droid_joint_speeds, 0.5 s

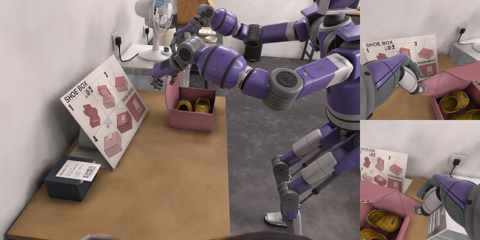R joints 89 36 -36 78 64 -74 37, 666 -177 1023, -2 50 -87, 100 -4 -5, 28, tips 15 25 124, 21 67 125, 4 68 125, -12 69 121. L joints 103 39 -60 70 81 -61 33, 682 159 1023, -6 -50 -87, -100 4 4, 23, tips 15 -28 125, 21 -67 126, 4 -66 126, -13 -68 122. Torso joints 414. Base. Camera 538 1112 1472, 8 -84 -54, -99 -11 3

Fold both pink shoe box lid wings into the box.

[-0.08, -0.02, -0.01, 0.04, -0.05, 0.07, 0.05, 0.87, 0.000, 0.009, 0.000, 0.000, -0.014, 0.000, 0.000, -0.014, 0.000, 0.000, -0.011, 0.000, -0.07, -0.03, -0.01, 0.02, -0.04, 0.07, 0.02, 0.96, 0.000, -0.013, 0.000, 0.000, 0.017, 0.000, 0.000, 0.017, 0.000, 0.000, 0.014, 0.000, 0.000, 0.000, 0.000, 0.000]
